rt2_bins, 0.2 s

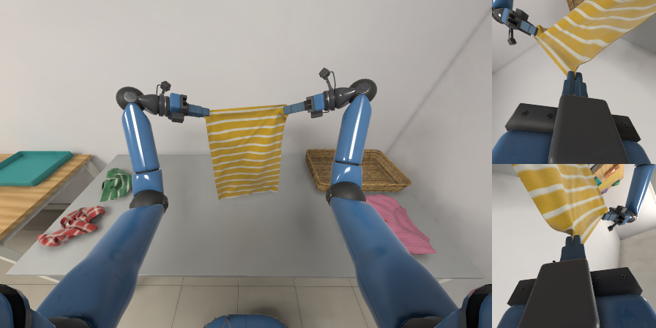R 691 -151 1345, 30 88 -38, -84 43 34, 2. L 688 149 1336, 37 -86 -35, 48 49 -72, 2. Base. Head 0 42. Camera 115 0 1601, 74 0 -67, 0 -100 0

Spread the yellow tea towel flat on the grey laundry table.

0 129 127 125 130 135 128 255 130 129 130 126 132 121 255 128 128 128 128 128
